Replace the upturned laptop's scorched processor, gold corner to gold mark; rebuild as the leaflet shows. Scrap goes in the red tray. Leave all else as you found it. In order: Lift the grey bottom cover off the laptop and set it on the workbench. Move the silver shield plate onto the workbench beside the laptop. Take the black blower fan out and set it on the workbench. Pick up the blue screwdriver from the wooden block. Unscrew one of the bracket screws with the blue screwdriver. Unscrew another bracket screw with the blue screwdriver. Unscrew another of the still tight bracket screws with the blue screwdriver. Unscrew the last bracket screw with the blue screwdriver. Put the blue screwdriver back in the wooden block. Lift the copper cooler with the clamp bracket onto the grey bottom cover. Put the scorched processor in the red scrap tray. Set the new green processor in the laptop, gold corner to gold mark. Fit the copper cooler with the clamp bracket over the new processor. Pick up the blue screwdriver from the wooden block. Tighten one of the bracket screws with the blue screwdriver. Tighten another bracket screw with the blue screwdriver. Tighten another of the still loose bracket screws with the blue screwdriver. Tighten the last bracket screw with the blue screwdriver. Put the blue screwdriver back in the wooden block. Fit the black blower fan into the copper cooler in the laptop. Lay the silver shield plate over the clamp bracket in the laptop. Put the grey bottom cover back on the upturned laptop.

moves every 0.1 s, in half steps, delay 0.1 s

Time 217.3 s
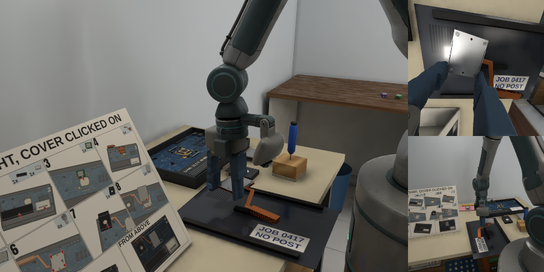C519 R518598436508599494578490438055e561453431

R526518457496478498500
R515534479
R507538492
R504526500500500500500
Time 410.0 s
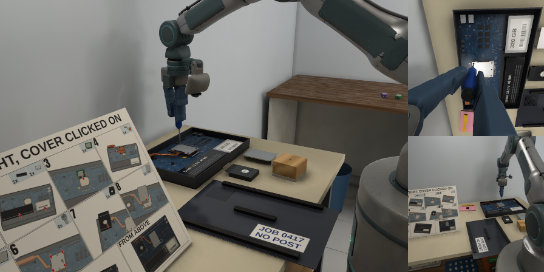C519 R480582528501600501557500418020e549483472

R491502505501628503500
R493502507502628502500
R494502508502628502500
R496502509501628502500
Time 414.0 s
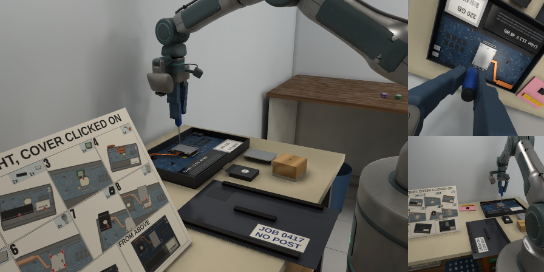C519 R477581529500600500470500405020e548485473

R514496495500374500500
R514498498500374500500
R515498499500374500500
R513500501500372500500
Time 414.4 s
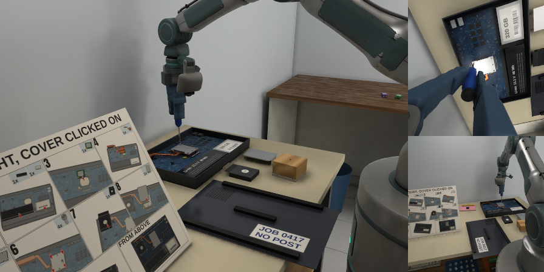C519 R480581528500600500554500416020e549483472

R511500503500380500500
R507502503500424500500
R502506499500480500500
R497506495500546500500
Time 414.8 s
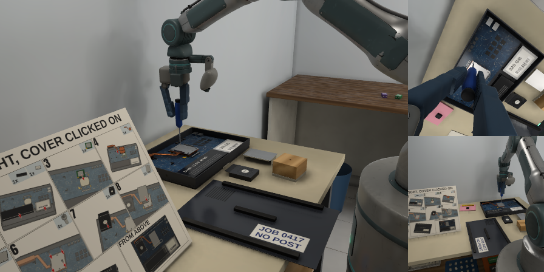C519 R482581529500600500597500477020e550482472

R494504491500594500500
R491502493502620499500
R490502494501626502500
R489502500500628500500
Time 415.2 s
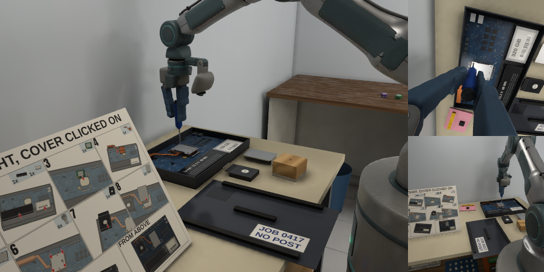C519 R480582528501600500573500432020e549483472

R489502502499628502500
R490502504499628502500
R493502507502626502500
R494502508502626502500
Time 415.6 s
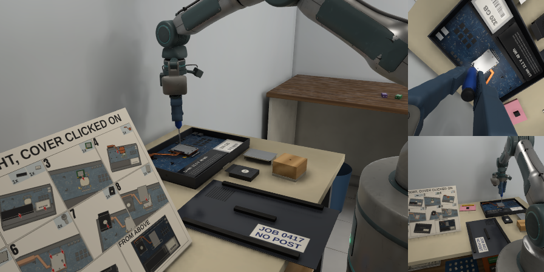C519 R478582528501600500494500400020e547485473

R496502509502628501500
R499502512503628501500
R500500513501628502500
R503500512502628501500
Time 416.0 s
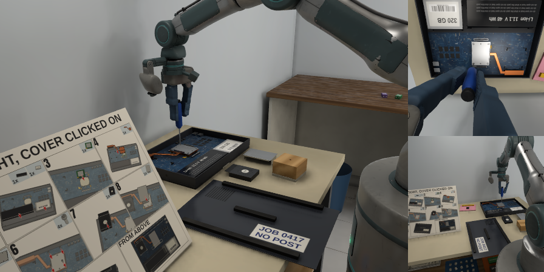C519 R477582530500600500420500441020e547487474

R506500511502628501500
R508500510502626500500
R510500508502626500500
R512500505502628500500
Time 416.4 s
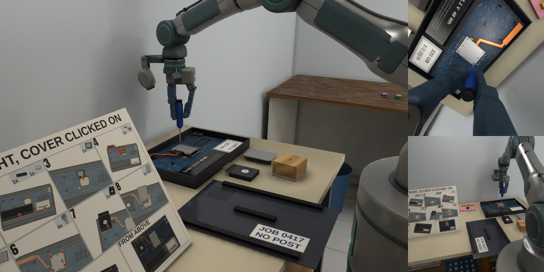C519 R477582533500600499403500524020e547488475

R514500502502628499500
R514500499502628499500
R515500497501626498500
R513500495501626498500
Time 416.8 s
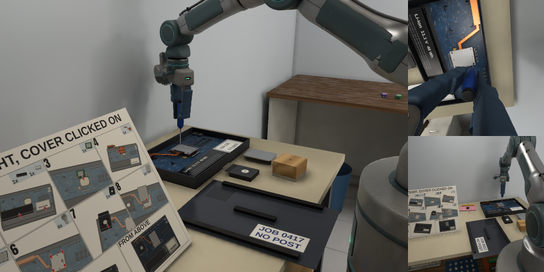C519 R480582534499600500457500590020e549487475

R512500493500620498500
R508492494500578498500
R505486497500532500500
R503484497
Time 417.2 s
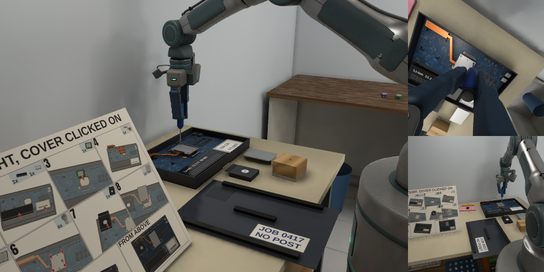C519 R481582533500600500531500595020e550485475

R503490497500500500500
hold
hold
hold
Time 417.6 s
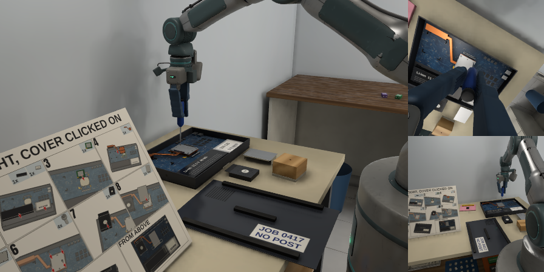C519 R482581533500600500533500594020e550484474

R496496501500450500500
R492498503500402500500
R490498502500374502500
R490498502500374502500
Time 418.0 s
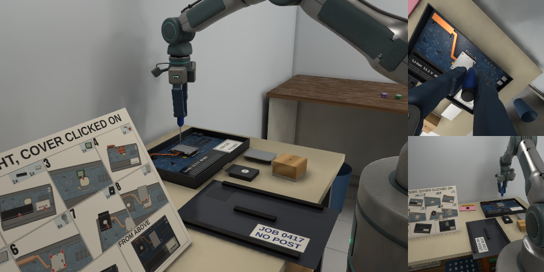C519 R481581533500600500502500600020e549485475

R490496500500374502500
R488498497500374500500
R490498493502374501500
R491498489501374502500
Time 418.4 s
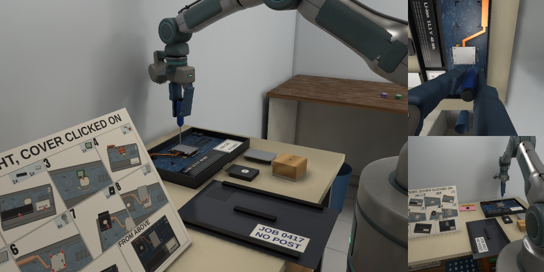C519 R478581534500600500424500565020e548487475

R493496488499374503500
R496496487498374501500
R499496486500374500500
R500496486500372500500
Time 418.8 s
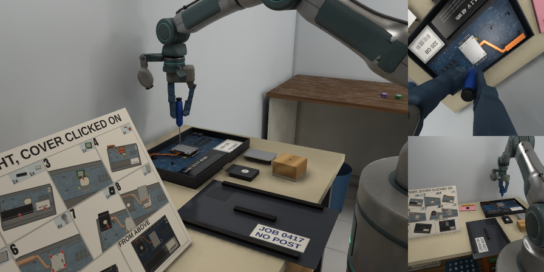C519 R477581532499600500401500484020e547487474

R503496486500372500500
R506498487500374500500
R509498489500374500500
R510498490500374500500
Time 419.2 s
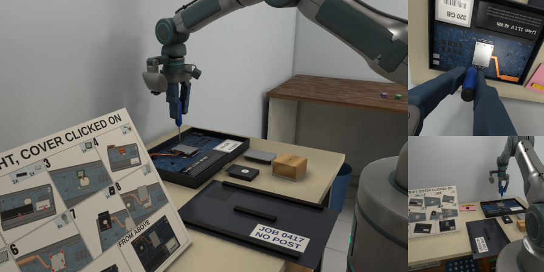C519 R477581530500600500450500413020e548485473

R512496492500374500500
R513496493500374500500
R514496498500372500500
R513498500500372500500
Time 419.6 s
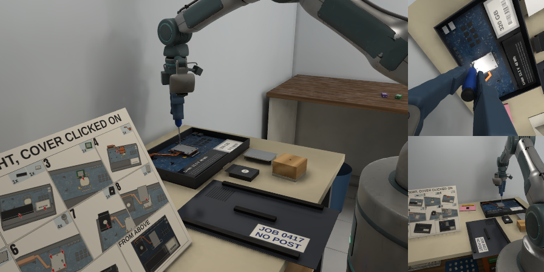C519 R479581528500600500535500406020e549483472

R512500503500372500500
R511500503500382500500
R508498502500422500500
hold
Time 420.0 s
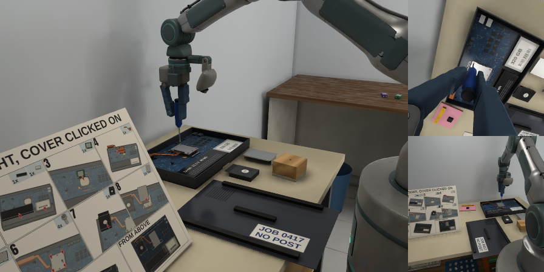C519 R481581529500600500594500466020e550482472

hold
R502498498502500500500
hold
R502496498500498502500
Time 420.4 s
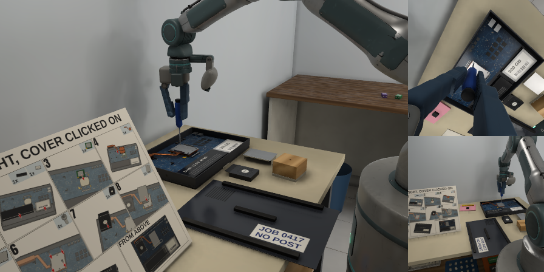C519 R482581529500600500598500480020e550482472

R502496498
hold
hold
R502502498500502500500
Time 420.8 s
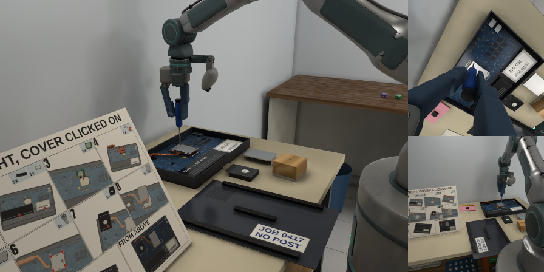C519 R482581529500600500598501480020e550481472

R499506496500512498500
R497508495500552498500
R492504494500596500500
R491502493501620502500
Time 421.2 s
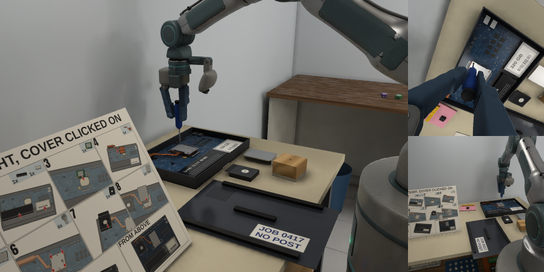C519 R481582529501600500591499459020e549483472

R490502494500626500500
R489502500500628500500
R489502502500628500500
R491502505501628503500
